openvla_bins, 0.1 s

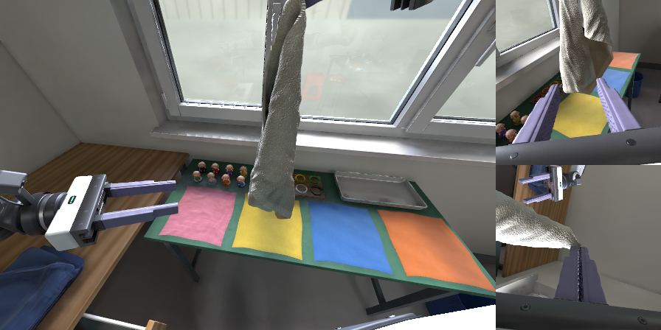R 74 -219 211, -93 30 23, -38 -68 -63, 2. L -167 69 360, 90 -6 43, 37 61 -69, 56. Base. Head -12 42. Camera 1369, 0 -74 -67

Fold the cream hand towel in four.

128 128 128 128 128 128 1 128 128 128 128 128 128 112 128 128 120 128 128
